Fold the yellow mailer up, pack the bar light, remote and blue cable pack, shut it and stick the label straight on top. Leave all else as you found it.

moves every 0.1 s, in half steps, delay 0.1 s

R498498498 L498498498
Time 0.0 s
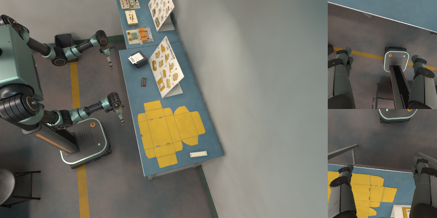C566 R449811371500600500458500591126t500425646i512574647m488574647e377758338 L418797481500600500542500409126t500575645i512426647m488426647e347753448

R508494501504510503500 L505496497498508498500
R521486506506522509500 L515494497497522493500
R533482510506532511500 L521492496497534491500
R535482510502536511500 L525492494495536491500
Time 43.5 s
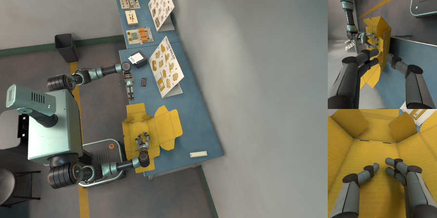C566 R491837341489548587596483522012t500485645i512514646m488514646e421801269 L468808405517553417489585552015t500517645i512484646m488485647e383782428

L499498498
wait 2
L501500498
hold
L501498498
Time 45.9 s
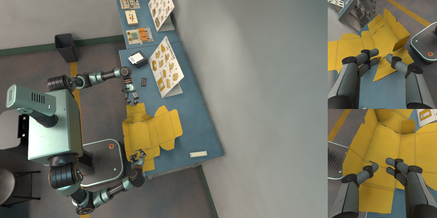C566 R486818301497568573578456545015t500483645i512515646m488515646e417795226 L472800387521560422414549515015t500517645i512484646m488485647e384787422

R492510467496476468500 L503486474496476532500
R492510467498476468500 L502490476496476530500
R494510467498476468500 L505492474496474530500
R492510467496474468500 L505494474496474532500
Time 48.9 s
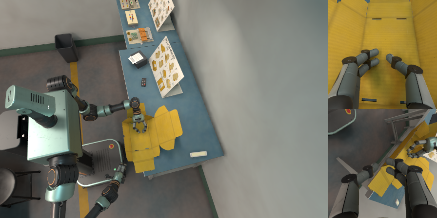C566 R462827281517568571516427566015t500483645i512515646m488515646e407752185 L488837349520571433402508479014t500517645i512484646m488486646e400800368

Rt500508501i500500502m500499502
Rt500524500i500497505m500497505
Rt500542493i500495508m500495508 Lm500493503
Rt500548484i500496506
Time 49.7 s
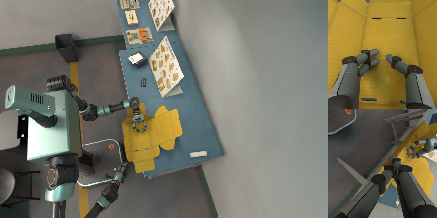C566 R462827281517568571515427566000t500522643i512523657m488523657e407752185 L488837349520572433402508479014t500517645i512484646m488486646e400800368

R499500502t500514490i500492500 Lm500492504
R500514506502500501500t500514489i500492499m500491499 Lm500491504
R502532515504500499500t500515488i500488498m500488498
R501544521507502498500t500516487i500487498
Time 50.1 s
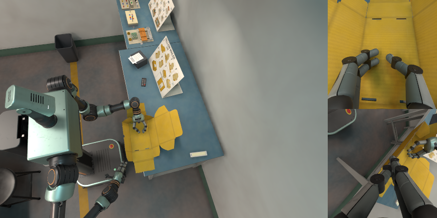C566 R462829282517567572516426566000t500520644i512523658m488523658e399761190 L488837349520572433402508479014t500517645i512484646m488486646e400800368

R500550525509500498500t500518485m500493499 Lm500490504
R508548525507498498500
R529520524502496501500t500518484i500490499
R548488523496492501500t500518484m500494500
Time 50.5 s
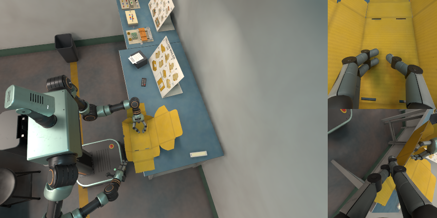C566 R463838287518563576514422562000t500519644i512521657m488522657e389777205 L488837349520572433402508479015t500517645i512484646m488485647e400800368

R558468524493488502500t500519483 Lm500490503
R554466529491484502500t500516485i500491499m500492499
R550468538489480501500t500519483m500491499
R543470547487476501500t500519482m500492499
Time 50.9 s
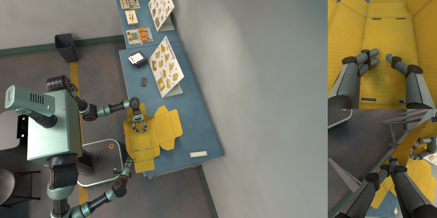C566 R473833292510567574508426566000t500519643i512521658m488521658e400788214 L488837349520572433402508479015t500517645i512484646m488485646e400800368

R538478552487472501500t500520481i500492499m500493499
R536484557487468501500t500518483m500492499
R531490562487468501500t500516484m500493499
R520496563488472499500t500517483i500493499m500494499 Lm500490504
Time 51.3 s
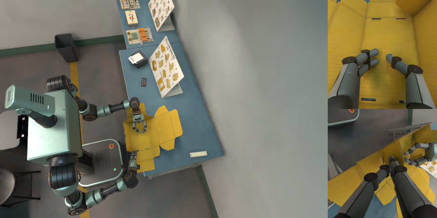C566 R481829303495573568494432573000t500518642i512521658m488521658e412800238 L488837349520572433402508479015t500517645i512484646m488485646e400800368

R498504562488476499500t500516484
R474510551490482499500t500517483m500496500 Lm500489504
R459518543492484500500m500494499 L496512499
R459514530496486499500m500495500 Lm500488505
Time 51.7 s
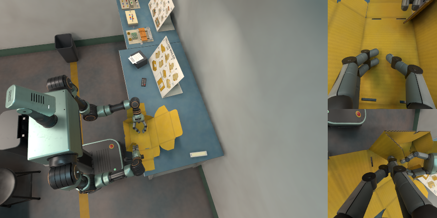C566 R479830314485578561482437576000t500517642i512520657m488521657e412803260 L488837349520571433402508479015t500517645i512484646m488485646e400800368

R484470512t500517484m500499500
R515426492t500518483m500499500
R542420468502504501500t500517484
R555446450506510502500t500518484
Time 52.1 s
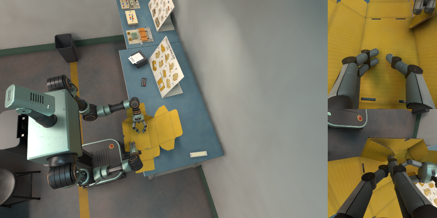C566 R477822315483579559478438575000t500517641i512520657m488522658e417802259 L487837349520571433402508479015t500517645i512484646m488484647e400800368

R566478431510516503500t500517484
R572498418512520503500m500498500 Lm500488504
R575508412514522504500
R577510415512524501500m500497500
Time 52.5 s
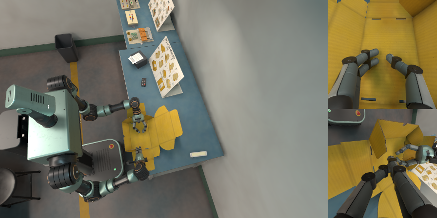C566 R491818301489575566488433574000t500518641i512520657m488522658e428796232 L488837349520571433402508479015t500517645i512484646m488485647e400800368

R579514430510522501500m500495500
R582524448510520501500
R589538476506518500500 Lm500487504
R591552500504514499500t500518484
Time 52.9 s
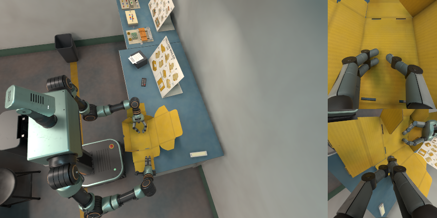C566 R508822288498569572499428569000t500517641i512520657m488521658e435791224 L488837349520572433402508479015t500517645i512484646m488485647e399800368

R585562523502510499500t500517484
R576570535502504499500t500518484
R551578549502496499500t500517484
R525570554504490499500t500518484
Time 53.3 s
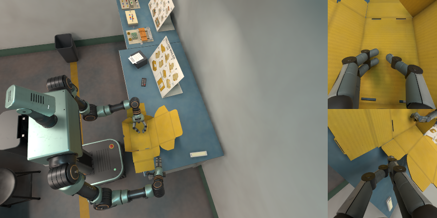C566 R525835292502567574502426567000t500517641i512520657m488521658e446792240 L488837349520572433402508479015t500517645i512484646m488485646e399800368

R492528539504484499500t500517484
R468478512502482499500t500518484
R456454503501480498500t500517484 Lm500486504
R454450508500480500500t500518484
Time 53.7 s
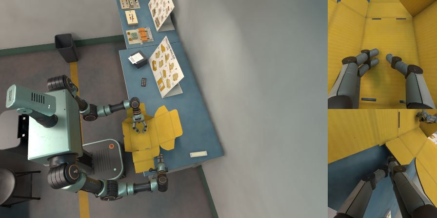C566 R522838298494565576495424564000t500517641i512520657m488521658e447792243 L488837349520571433402508479015t500517645i512484646m488485646e399800368

R458456526498482501500t500517484 Lm500486504
R459462537496488501500t500518484
R457468546492496500500
R454476548486502498500
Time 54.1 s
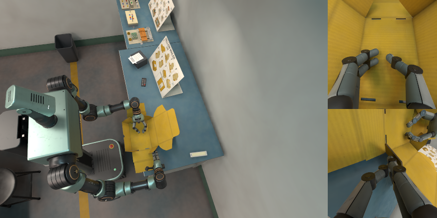C566 R513830304486567573488425565000t500517641i512519657m488521658e443795246 L488837349520572433402508479015t500517645i512484646m488485646e399800368

R457488553482506497500 Lm500486505
R462496556482508497500
R480506559484514498500
R499516558486518498500
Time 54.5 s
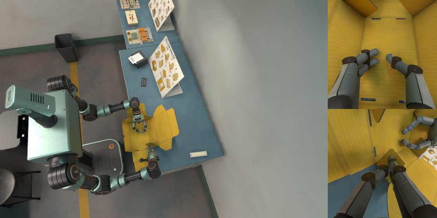C566 R505828314491575565490434575000t500517641i512519657m488521658e435799258 L487837349520572433402508479015t500517645i512484646m488484646e399800368

R513528553492516500500
R516524542496512501500
R500480515
R480434490
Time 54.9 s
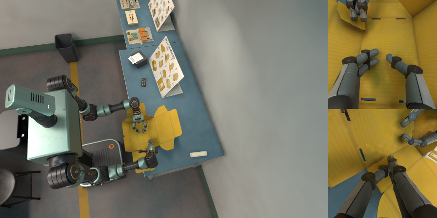C566 R507832324497579562498438579000t500517641i512519657m488521658e433799268 L488837349520571433402508479015t500517645i512484646m488484646e400800368

R469420475501504504500 Lm500486505
R474440474503510511500
R483464477503516519500
R490482483503522526500
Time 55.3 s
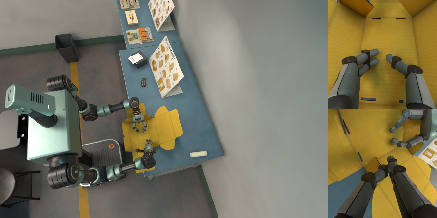C566 R502818320497578563505438578000t500517641i512519657m488521658e432800263 L487837349520571433402508479015t500517645i512484646m488484647e400800368

R494490484504524530500
R492492483504524530500
R493494481505524528500
R491494481505524528500
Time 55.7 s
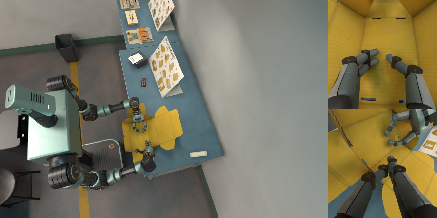C566 R500816316492575565530439574000t500517641i512519657m488521658e433800256 L488837349520571433402508479015t500517645i512484646m488485647e400800368

R493494481505524528500
R492494483503522526500
R495498488502514515500
R499498496
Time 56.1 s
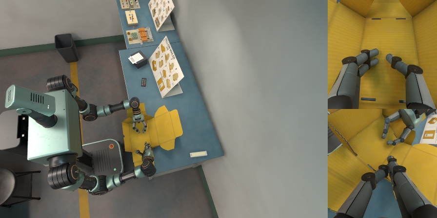C566 R498815313490572569553445565000t500517641i512519657m488521658e433799250 L488837349520571433402508479015t500517645i512484646m488485647e400800368

hold
hold
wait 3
R501502498
hold
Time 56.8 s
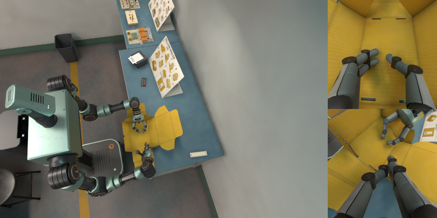C566 R498815312490572569553445565000t500517641i512519657m488521658e433799250 L488837349520571433402508479015t500517645i512484646m488485647e400800368

Lm500485504
hold
hold
R499498496502506509500
R495496488503516519500
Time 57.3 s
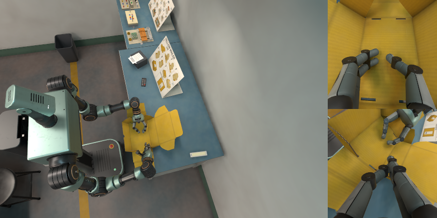C566 R498815312490571569554445564000t500517641i512519657m488521658e433799249 L487837349520571433402508479015t500517645i512484646m488484646e399800368

R492494483503524526500
R491494481505526528500
R493494481505526528500
R493494481505524528500 Lm500486505
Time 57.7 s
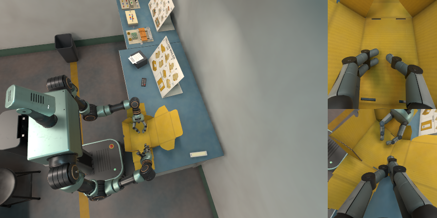C566 R497814309489567573572455553000t500517641i512519657m488521658e432798241 L487837349520571433402508479015t500517645i512484646m488484646e399800368

R491494481505524528500
R491494481505524528500
R491494481505524528500
R493494481505524528500
